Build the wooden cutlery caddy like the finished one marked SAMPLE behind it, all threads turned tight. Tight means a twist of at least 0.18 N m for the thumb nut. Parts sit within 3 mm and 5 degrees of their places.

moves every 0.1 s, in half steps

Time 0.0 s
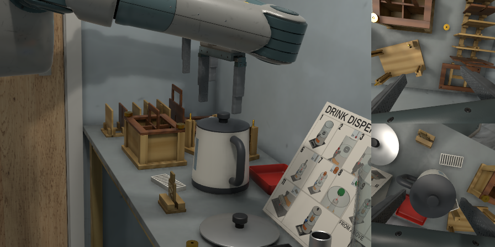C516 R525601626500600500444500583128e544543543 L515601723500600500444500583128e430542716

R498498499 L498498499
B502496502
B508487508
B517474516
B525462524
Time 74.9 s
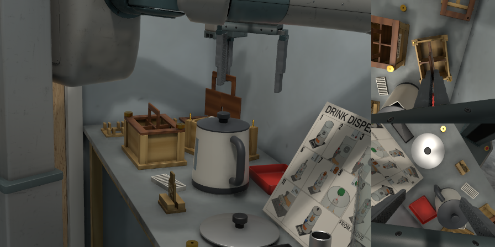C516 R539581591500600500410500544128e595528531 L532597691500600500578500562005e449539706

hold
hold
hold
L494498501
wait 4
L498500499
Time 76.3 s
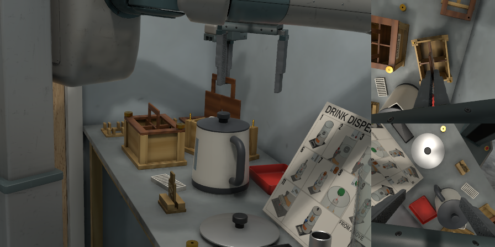C516 R539581591500600500410500544128e595528531 L532599691500600500578500562005e448540706

L498508499
L497508500
L496512499
L497512498
L497512498
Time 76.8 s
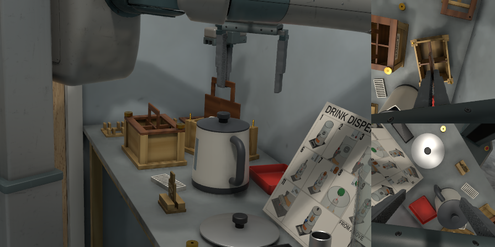C516 R539581591500600500410500544128e595528531 L532602691500600500578500562005e448540706

L498512499
L498512499
L498514499
L498512499
L498512499
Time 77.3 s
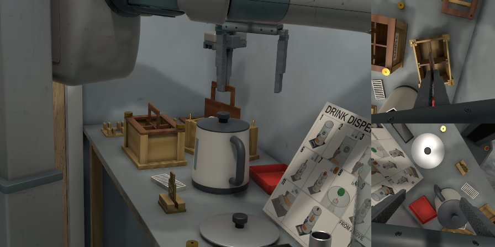C516 R539581591500600500410500544128e595528531 L532605691500600500578500562005e448542706

L498512499
L498512499
L497512500
L497512500
L497512500
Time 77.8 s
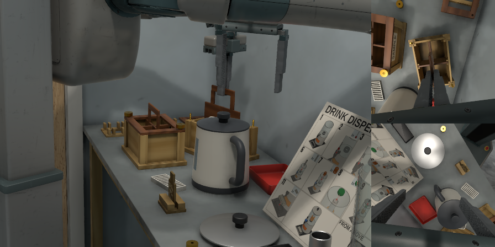C516 R539581591500600500410500544128e595528531 L532608691500600500578500562005e448544705

L497512498
L497512498
L497512498
L498512499
L498510499
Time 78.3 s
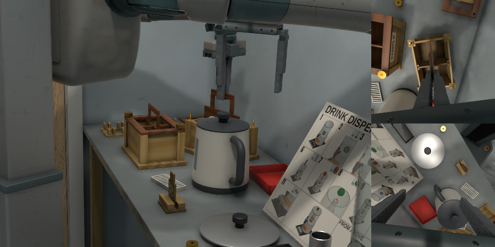C516 R539581591500600500410500544128e595528531 L532611691500600500578500562005e448545705

L498506499
hold
hold
hold
L498512499
L498526499
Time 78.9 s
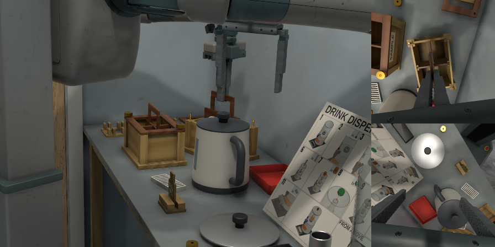C516 R539581591500600500410500544128e595528531 L532613691500600500578500562005e448546705

L498538499
L498540499
L498536499
L497526500
L497514500
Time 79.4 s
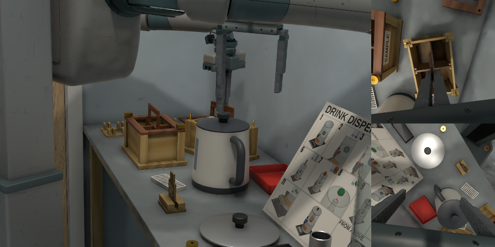C516 R539581591500600500410500544128e595528531 L532620691500600500578500562005e448550703

hold
hold
hold
L498500499500500500537
hold
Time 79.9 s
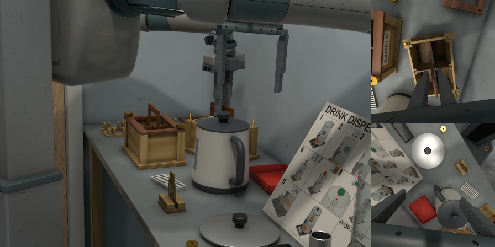C516 R539581591500600500410500544128e595528531 L532621691500600500578500562035e447551703

hold
hold
L497488498
L497472498
L498448499
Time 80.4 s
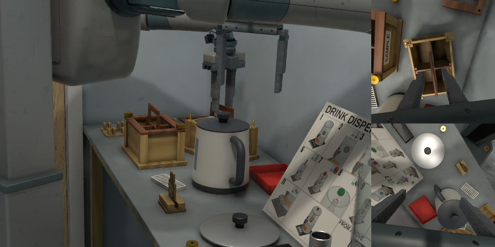C516 R539581591500600500410500544128e595528531 L532620691500600500578500562042e447550704

L498426499
L498404499e509448511
L498390499e509442511
L498394499e510442510
L498412499
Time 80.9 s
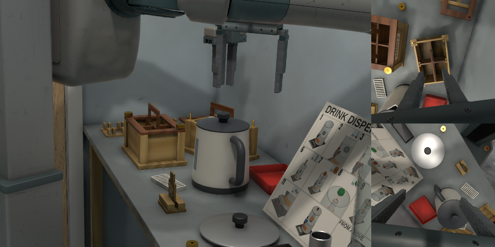C516 R539581591500600500410500544128e595528531 L532599691500600500578500562042e448540706

L498442499
L498468499
hold
hold
hold
hold
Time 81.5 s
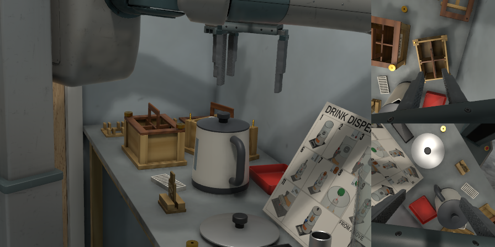C516 R539581591500600500410500544128e595528531 L532594691500600500578500562042e449536707

B497506496
B491515489
B484527480
B479538473
B474547467
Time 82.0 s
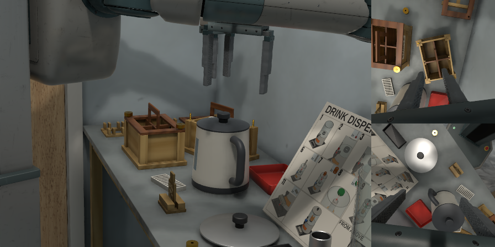C516 R531581589499600500413499549128e583528526 L529594689500600500581500558042e445536709

B470553463
B468557460
B468559458
B469559458
B470556460
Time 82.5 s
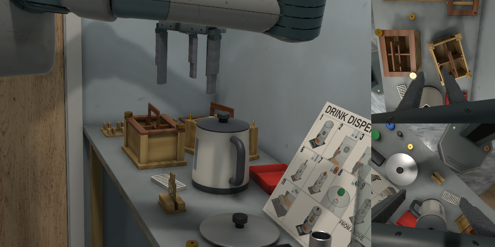C516 R500581587500600500421500562128e547528516 L514594685500600500589500545042e436536717

B473550464
B477542470
B482532477
B488522484
B494510492
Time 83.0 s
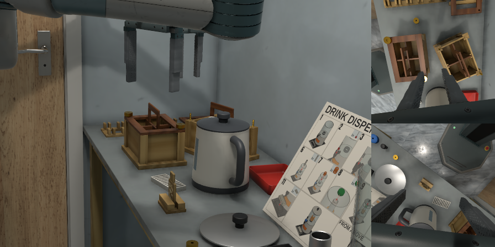C516 R483580588500600500427500568128e521528513 L506594685500600500593500537042e431536724

B499502494
B500499486
B500500473
B500500461
B500500451
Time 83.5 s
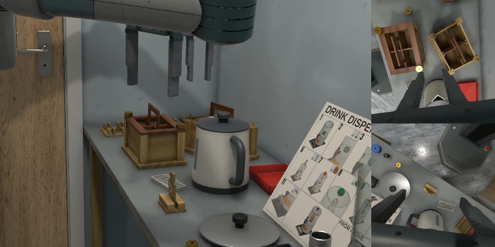C516 R484581578500600500433500575128e515528503 L514594673500600500596500529042e441536720

B499500441
L498498499 B499501432
B500500425
B501500421
B500500419
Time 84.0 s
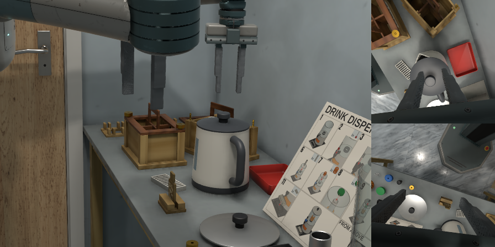C516 R479581550500600500455500589128e491528470 L533594634500600500600500503042e472536699

B500500418
B500500420
B500500423
B500500429
B500500435
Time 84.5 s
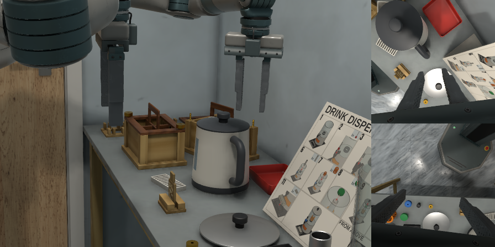C516 R466581522500600500481500598128e455528442 L541594588500600500597500476042e501536667

B500500445
B500500455
B500500466
B500500478
hold
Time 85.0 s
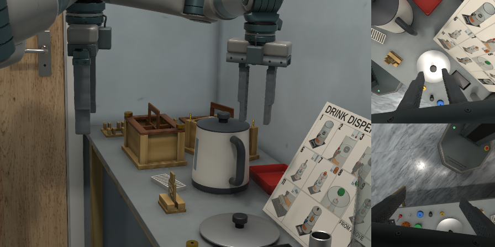C516 R457581510500600500493500600128e433528431 L540594566500600500593500463042e512536647

hold
hold
L497478508 B500500499
L495458514500498500500
L494444535500490500500
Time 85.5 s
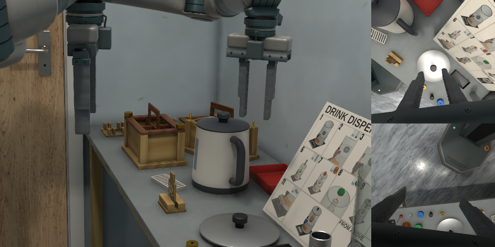C516 R458581510500600500494500600128e433528431 L540590567500600500593500464042e512535647

L493450561500482500500
L492468597500470500500
L489488622500462500500
L486510640500456500500
L486522647500452500500
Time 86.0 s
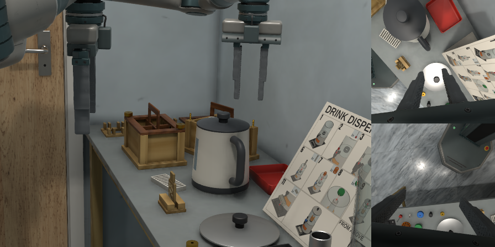C516 R457581511500600500494500600128e433528431 L538586589501600500599499488042e509533665

L486528647502450501500e450512624
L486528647502448501500e443506624
L486530647500446503500e437504619
L484530649499444502500e429506616
L486528647500444500500e425498611
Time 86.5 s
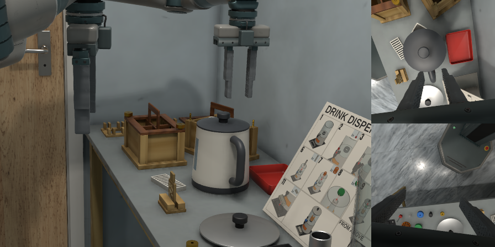C516 R458580511500600500494500600128e433528431 L535593621500600500596500527042e496535692

L486528647502442501500
L486528647502442501500
L486528647502440501500
L484530646500440500500
L484528646500440500500
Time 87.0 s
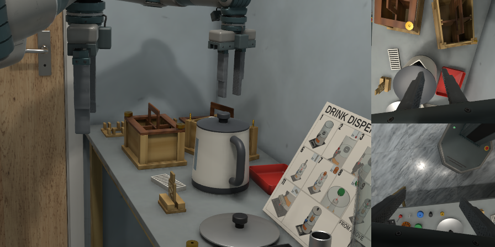C516 R458580511500600500494500600128e433528431 L533599652500600500576500565042e478533714

L484528646500440500500
L486528647501440498500
L487528646501440498500
L487528646503442500500
L487528646502442501500
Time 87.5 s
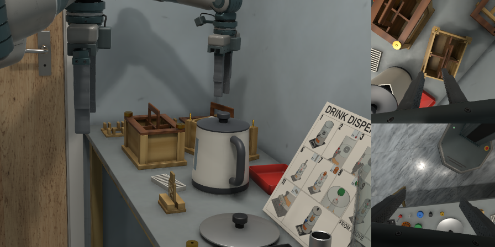C516 R457580511500600500494500600128e433528431 L530606683500600500541500591042e459529727

L486528647500442500500
L486528647500444500500
L486528647501446498500
L485528644501448498500
L485530644503448500500
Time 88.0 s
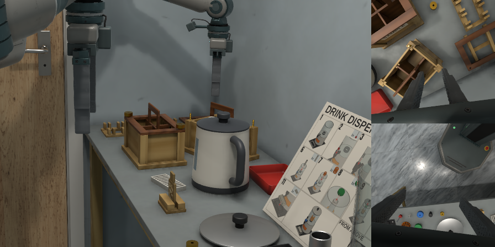C516 R457580511500600500494500600128e433528431 L528612712499600499505501600042e448523733

L484536639503452500500
L486544630503456500500
L488558609501462498500
L492572587501468498500
L493588554501478498500
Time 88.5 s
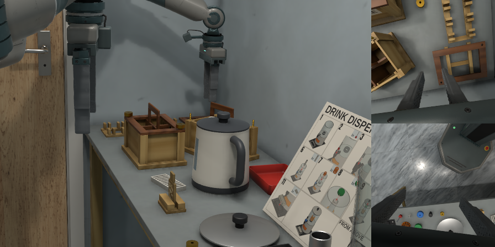C516 R457580511500600500494500600128e433528431 L525625739500600499471501596042e446524734

L496594529
L496586509
L498566503
L497540500
L498518499
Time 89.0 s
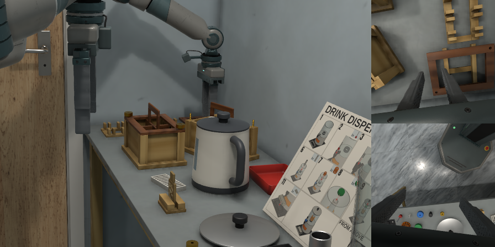C516 R458581511500600500494500600128e433528431 L525640742500600500468500595042e451531732

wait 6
L497496498
hold
hold
hold
L498512499e512506494
